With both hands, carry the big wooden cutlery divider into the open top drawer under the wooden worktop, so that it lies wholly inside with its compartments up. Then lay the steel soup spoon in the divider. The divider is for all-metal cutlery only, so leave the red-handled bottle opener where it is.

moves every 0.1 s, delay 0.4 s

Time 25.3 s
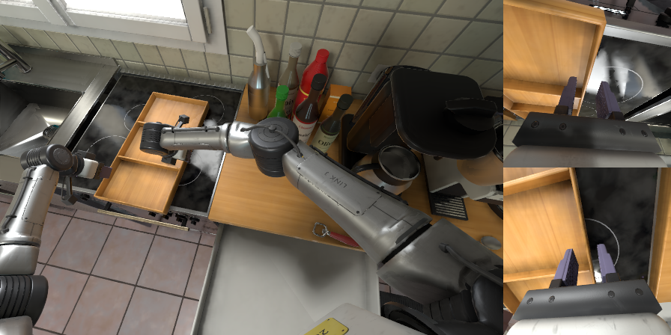C565 R439665336506597525597500477034e512598305 L373665320506597525403500523034e393606232 E473565

R500506500 L500506500
L500502500
hold
R500500500500500500466 L500500500500500501466
hold
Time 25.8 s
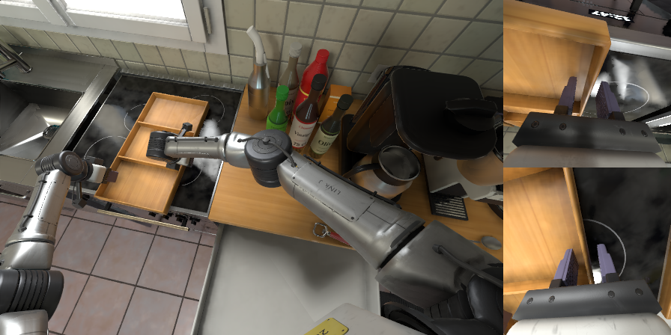C565 R439672335506597525597500477034e510602301 L373672320506597525403500523034e396608234 E473565

hold
hold
hold
hold
hold
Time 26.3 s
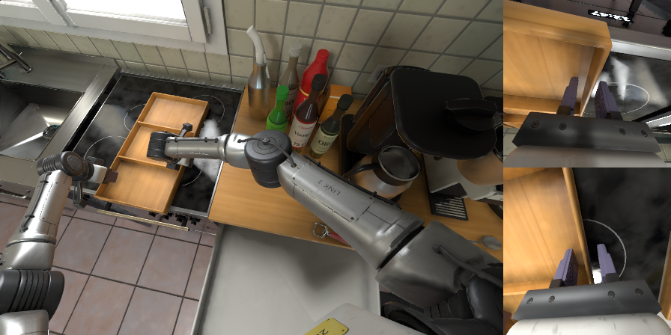C565 R439672335506597525597500477029e511602301 L373672320505597525403499523021e396608233 E473565

hold
hold
hold
hold
hold
